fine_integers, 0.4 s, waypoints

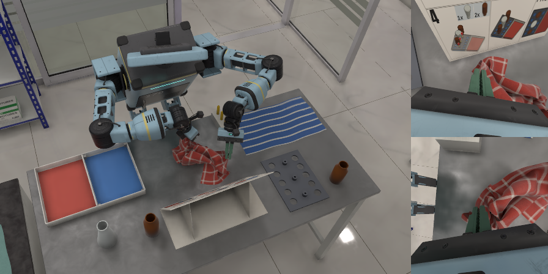R 425 15 954, -12 32 -94, 94 35 0, 3. L 581 125 954, 50 -29 -81, -50 -87 0, 3. Base. Camera 1432 -422 2361, -55 28 -79, 41 91 4
42517,1516,95386,-16145,-23359,-2891,342,58065,12505,95394,27539,-7348,8838,291,0,0,0

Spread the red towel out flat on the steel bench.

42517,1516,104386,-16144,-23384,-2854,586,58065,12505,104394,27555,-7370,8823,570,-3,-42,0
